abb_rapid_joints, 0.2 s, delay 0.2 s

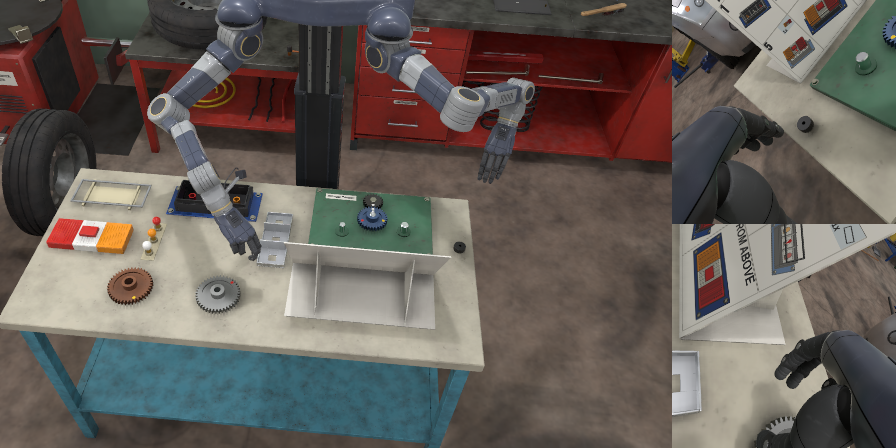R joints 45 56 -83 77 73 -55 -31, 544 -128 127, -1 0 -100, 57 82 0, 49, tips 15 15 124, 24 79 125, 7 79 125, -10 40 66, -21 39 60. L joints 46 86 105 88 -71 -109 -155, 183 550 203, 0 0 -100, -94 34 0, 96, tips 15 12 123, 21 -106 124, 4 -106 125, -13 -107 122, -28 -104 102. Torso joints 684. Base. Camera 1616 187 1416, -68 -4 -73, -10 99 4
T_ROB_R: MoveAbsJ [44.9,55.7,-83.2,77.0,73.3,-55.4,-30.7], vmax, fine, tool0;
T_ROB_R: g_MoveTo 49.2;
T_ROB_R: Set_thumb [15.1,14.7,124.4];
T_ROB_R: Set_index [23.5,79.2,125.3];
T_ROB_R: Set_middle [6.7,78.5,125.4];
T_ROB_R: Set_ring [-9.6,40.2,65.7];
T_ROB_R: Set_little [-21.5,38.8,59.5];
T_ROB_L: MoveAbsJ [46.5,85.6,104.9,88.2,-70.7,-109.0,-155.1], vmax, fine, tool0;
T_ROB_L: g_MoveTo 96.0;
T_ROB_L: Set_thumb [15.1,12.0,123.1];
T_ROB_L: Set_index [21.1,-105.7,124.2];
T_ROB_L: Set_middle [4.0,-106.2,125.3];
T_ROB_L: Set_ring [-12.5,-106.9,121.5];
T_ROB_L: Set_little [-28.1,-104.4,102.2];
Set_torso [684.1];
Set_base [0.0,0.0,0.0];

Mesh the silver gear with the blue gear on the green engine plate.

T_ROB_R: MoveAbsJ [38.3,58.8,-76.1,55.0,83.1,-54.5,-46.7], vmax, fine, tool0;
T_ROB_R: Set_thumb [15.0,14.8,124.4];
T_ROB_R: Set_index [23.5,79.4,125.3];
T_ROB_R: Set_ring [-9.6,40.3,65.2];
T_ROB_R: Set_little [-21.2,38.9,59.1];
T_ROB_L: MoveAbsJ [46.5,85.5,104.9,88.1,-70.6,-108.9,-155.1], vmax, fine, tool0;
Set_torso [685.1];
Set_base [-0.1,0.0,0.0];
